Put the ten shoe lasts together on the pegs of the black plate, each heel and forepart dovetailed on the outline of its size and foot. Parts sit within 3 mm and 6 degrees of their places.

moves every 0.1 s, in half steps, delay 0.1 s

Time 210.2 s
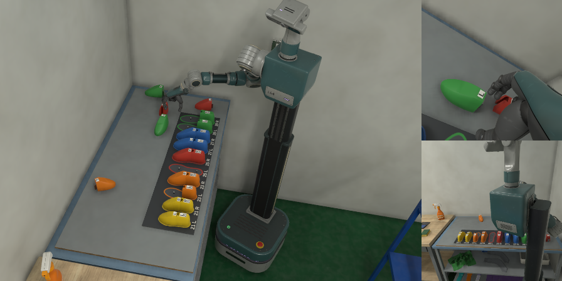C543 R471847691498600491404500527061t515508624i524584625m506584625r490540566l479539560e578804704

R481500551503536499500
R481498551504538499500
R480498550504538499500
R480498550503536499500
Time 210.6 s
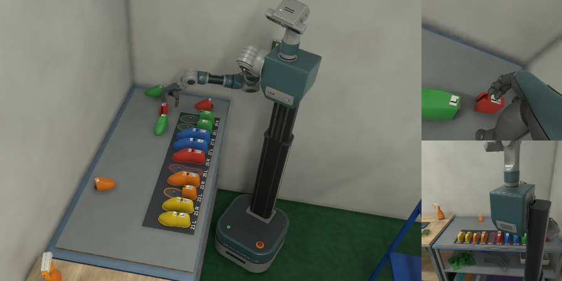C543 R467847703496600494415500552061t515508624i524584625m506584625r490540566l479539560e573808700

R481498553503536499500
R481498553503538499500
R481498553503538499500
R481498551503536497500
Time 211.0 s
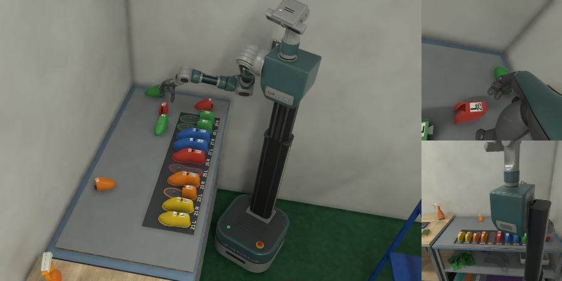C543 R463847715495600496433500574061t515508624i524584625m506584625r490540566l479539560e565811697

R481498551503536497500
R481498553503536497500e445496499
R481498553503538499500e444492503
R481498553503538499500
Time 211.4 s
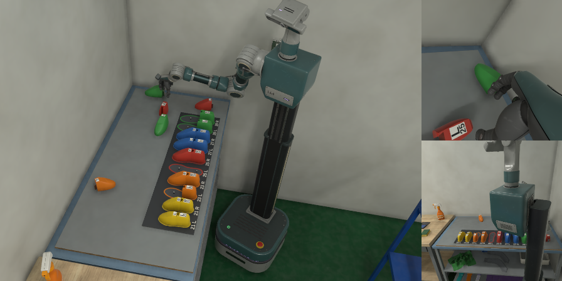C543 R459846727497600499456500590061t515508624i524584625m506584625r490540566l479539560e554812695

R483498553503536497500
R483498551503536497500
R483498551501538498500
R483500553501538498500
